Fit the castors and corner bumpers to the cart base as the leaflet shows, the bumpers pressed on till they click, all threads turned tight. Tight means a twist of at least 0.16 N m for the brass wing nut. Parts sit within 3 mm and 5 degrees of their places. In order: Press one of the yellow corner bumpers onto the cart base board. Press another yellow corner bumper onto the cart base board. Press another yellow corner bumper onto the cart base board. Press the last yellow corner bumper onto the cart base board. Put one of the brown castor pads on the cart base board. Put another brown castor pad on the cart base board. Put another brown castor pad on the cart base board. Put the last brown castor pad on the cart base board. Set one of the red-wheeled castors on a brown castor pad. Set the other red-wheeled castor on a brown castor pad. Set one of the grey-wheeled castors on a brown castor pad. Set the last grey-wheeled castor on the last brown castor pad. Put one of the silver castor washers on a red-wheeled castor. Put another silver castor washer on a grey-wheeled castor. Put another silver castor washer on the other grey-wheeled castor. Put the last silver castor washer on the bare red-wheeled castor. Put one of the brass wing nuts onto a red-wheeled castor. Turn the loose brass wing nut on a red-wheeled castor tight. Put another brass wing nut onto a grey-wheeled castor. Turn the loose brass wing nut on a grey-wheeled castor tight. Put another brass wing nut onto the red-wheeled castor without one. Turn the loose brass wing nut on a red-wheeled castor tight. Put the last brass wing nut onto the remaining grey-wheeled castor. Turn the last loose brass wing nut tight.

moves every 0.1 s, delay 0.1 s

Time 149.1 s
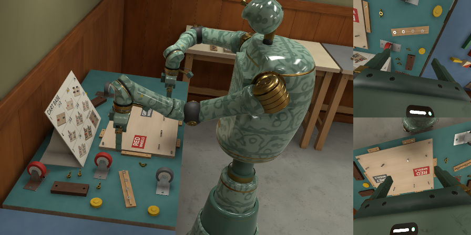C531 R513707643501600500496500400110e542648709 L469705548499600499496499400110e534679564

hold
R500492500
R500480500
R500465500
R501453500
R501454500
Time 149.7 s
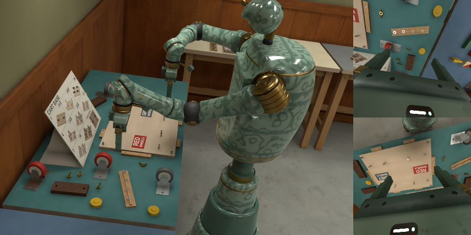C531 R513697643500600500496500400110e541643709 L468706548499600499496499400110e534679564

R500464499 L501499500
R500478499
R500491500
hold
R501500500
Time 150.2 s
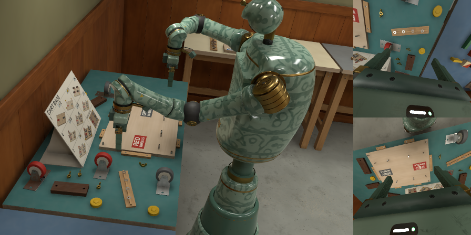C531 R513684643501600501496501400110e541635709 L469705548499600499496499400110e534679564

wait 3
L499498500500500501500
L495495500500500503500
L489491500500500506500
L484487501500500508500e495502487
L480483503500501511500e494503483
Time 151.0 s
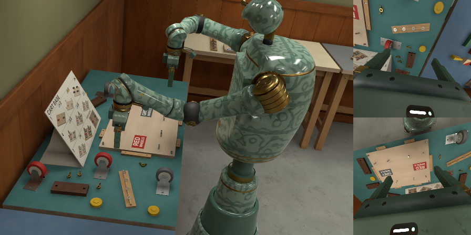C531 R513684643501600501496501400110e541635709 L466703548495600499496499400110e534679563

L478480505501502513500e494503480
L476479508501503514500e493503477
L478479512501505514500e493503473
L481483517502506513500e493503470
L485488522502508511500e494502467
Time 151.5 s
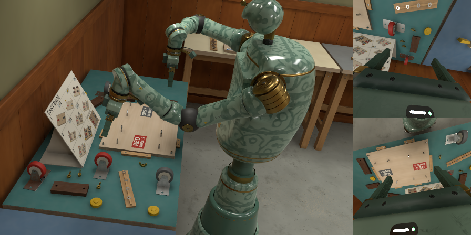C531 R513684643501600501496501400110e541635709 L455693551473596500492497400110e531680552

L492497524502510508500e495502465
L498498519502510506500e495499460
L499482501501507507500e492490449
L501465482500504508500e490479440
L507461471499504507500e493471436
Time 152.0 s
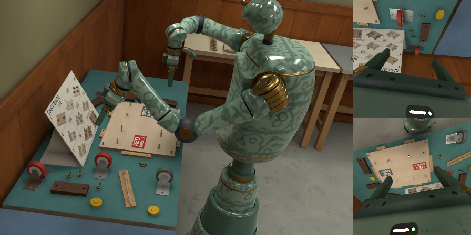C531 R513684643501600500496500400110e541635709 L450688559459591506478496403110e528679531

L516468468498503503500e499467436
L524478467497502499500e505465437
L532488465497501494500e511465440
L538497462497499490500e517465444
L542503460497496488500e522466448
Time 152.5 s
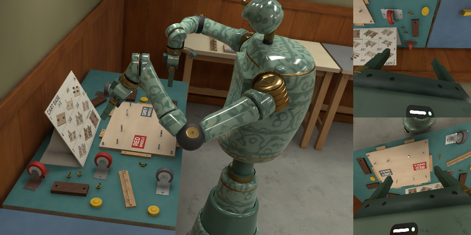C531 R513684643501600500496500400110e541635709 L462675541458591503474491404110e531659493

L546507460498494486500e526469453
L549509462499493485500e528474460
L548509466500492484500e529476465
L546509471501492485500e528479471
L543508475501492486500e526484477
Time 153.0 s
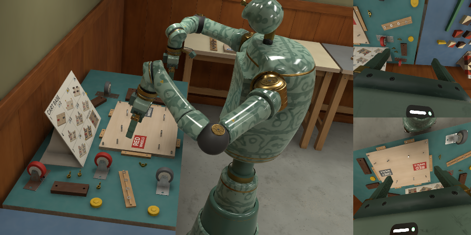C531 R513684643501600500496501400110e541635709 L486679522481598498485495401110e546646473

L537506480501493488500e523488482
L530504485501494490500
L523503490501495492500
L514501495501497495500
L506500498
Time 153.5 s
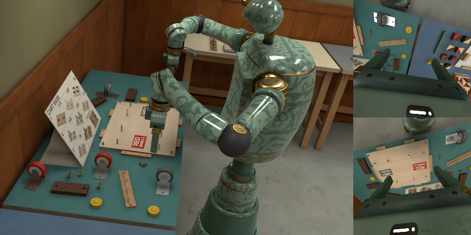C531 R513684643501600501496501400110e541635709 L502682515498600499495499400110e555642467

hold
hold
L500500500
R500502500 L500502500
R500506500e500504500 L500507500e500503499
R500512500e499508501 L500512500e500508499
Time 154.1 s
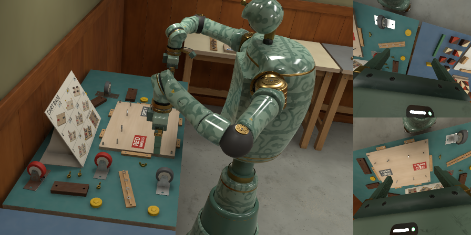C531 R513684643501600501496501400110e541635709 L503683514500600500496500400110e556642467

R500518500e499512501 L500518500e499514499
R499522500e498515501 L500522500e499518499
R500526500e498520501 L500526500e499522499
R500522500e498519501 L500522500e499520499
R501520500e498517501 L501520500e499518499
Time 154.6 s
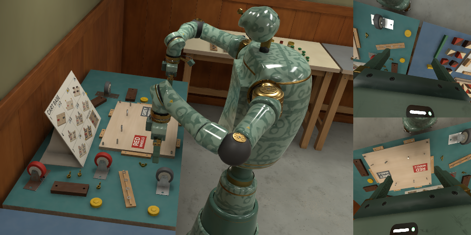C531 R513696643501600501496501400110e540644710 L503695514500600500496500400110e555652466

R501519500e498517501 L501519500e499518499
R500517500e498516501 L501517500e498517499
R500519500e497518501 L500520500e498519499
R500522500e497522501 L500523500500500499500e498522498
R500521500e497521501 L500521500e497521499
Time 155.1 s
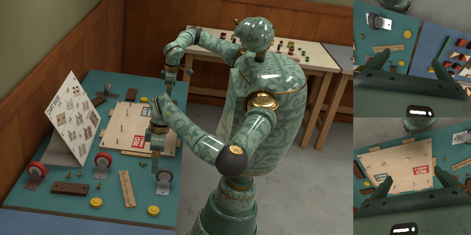C531 R513705643501600501496501400110e539651710 L503704514500600500496500400110e555660465

R500520500e497519501 L500520500e498520499
R501518500e497517501 L501518500e499518498
R501519500e497518502 L501518500e499519498
R501519500e496519502 L501518500e498520498
R500520500e496521502 L500521500e498521498
